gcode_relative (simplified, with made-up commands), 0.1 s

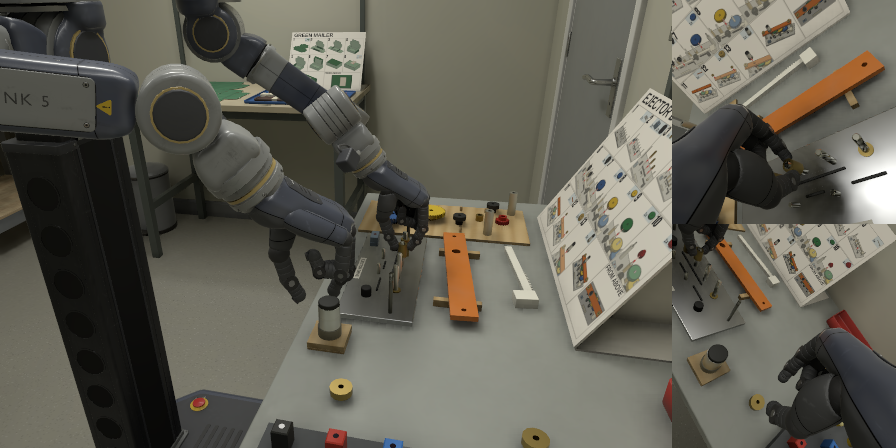R 407 -271 136, 0 0 -100, 87 50 0, 12, tips 15 28 124, 15 67 126, 6 43 74, -10 41 66, -21 39 59. L 468 20 52, -1 1 -100, -98 -17 1, 2, tips 16 -35 123, 17 -60 124, 7 -45 63, -10 -43 56, -22 -42 51. Base. Camera 545 -718 426, -22 88 -42, 97 24 -2

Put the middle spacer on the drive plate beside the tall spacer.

T1 G91 G1 X0.0 Y0.0 Z0.0 A0.0 B0.0 C0.0 S12.6
T2 G91 G1 X0.0 Y0.0 Z-3.3 A0.0 B0.0 C0.0 S0.0
